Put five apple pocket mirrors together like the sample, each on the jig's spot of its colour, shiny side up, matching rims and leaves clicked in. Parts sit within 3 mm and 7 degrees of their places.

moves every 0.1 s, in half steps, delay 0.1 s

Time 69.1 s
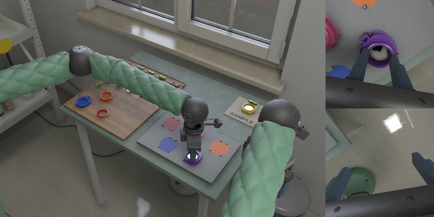C543 R560682383500600500557500418110e494652278 L522738451500600500498500400037e416678521

L498528501e508524487
L498510501e507516489
L497492499e504506492
L497488499e506500492
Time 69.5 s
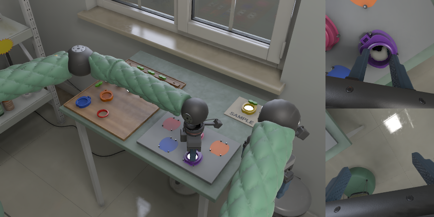C543 R560682383500600500557500418110e494652278 L522738451500600500498500400037e416678520

Le506500492
hold
hold
hold
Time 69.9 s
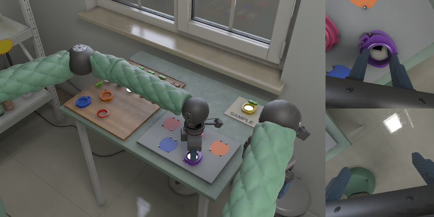C543 R561682383500600500557500418110e494652278 L522737451500600500498500400037e416677521

hold
L498500501
hold
hold
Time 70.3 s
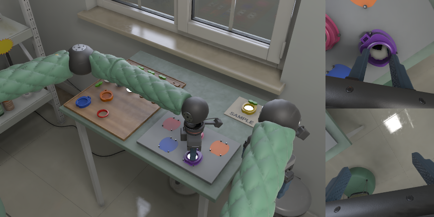C543 R561682383500600500557500418110e494652278 L522737451500600500498500400037e416677521

hold
L495472515500500500521
L490450533
L483448567499498498500
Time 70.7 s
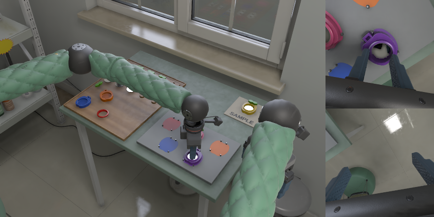C543 R561682383500600500557500418110e494652278 L522734453500600500498500400043e415676521

L476466595499492498500
L472480609500484500500e458496549
L472490614500478500500e459496546
L474496613500474500500
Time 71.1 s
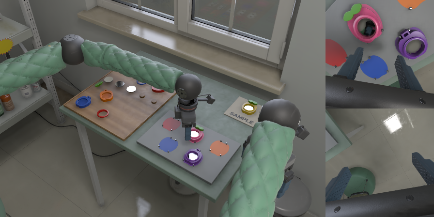C543 R560682383500600500557500418110e494652278 L517727473500600500506500400058e406673532

L473500611500470500500
L472498614500468500500
L472496614500468500500e459504535
L472496614500468500500e462498532
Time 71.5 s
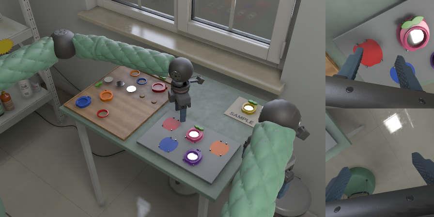C543 R561682383500600500557500418110e494652278 L512728497500600500527499404058e395673543

L473496611500468500500
L474498613500468500500
L472496615500466500500
L470498614503468501500e471504521
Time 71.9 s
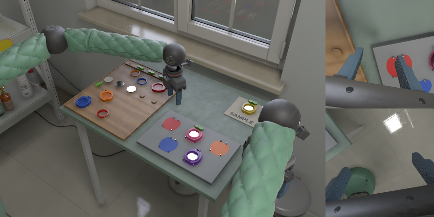C543 R561682383500600500557500418110e494652278 L507727521500600499549499413058e384673552

L471498612503468501500e476500515
L472496614500468500500e479504514
L474496613500468500500e482510510
L472498614500470500500e486506509
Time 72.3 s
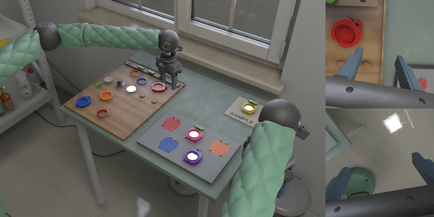C543 R560682383500600500557500418110e494652278 L501727545500600500568500427058e375672557

L473502611502476499500
L474506607502482499500
L476514595500488500500
L483522565
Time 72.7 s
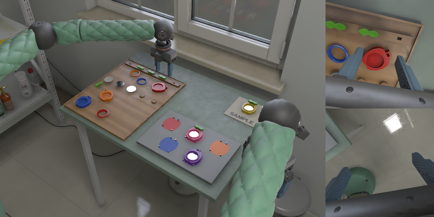C543 R560682383500600500557500418110e494652278 L496729568500600500580500440058e369673561

L490524533
L495516510
L497504503
hold
